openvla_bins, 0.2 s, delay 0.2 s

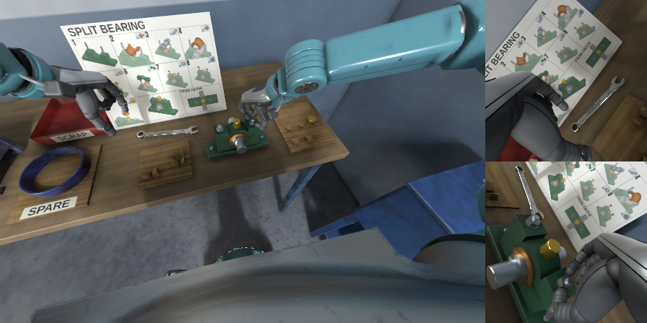R 31 -116 491, 1 53 85, -69 -61 39, 13, tips 18 27 107, 18 66 108, 6 43 74. L -293 -102 378, 0 53 85, -1 85 -53, 40, tips 16 -9 124, 15 -84 126, 6 -43 74. Base. Camera 446, 0 -53 -85

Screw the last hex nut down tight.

128 128 128 128 128 127 14 128 131 128 129 125 128 128 128 128 128 128 128 128 128 128 105 128 128 128 128 128 128 128 128 128 128 128 128
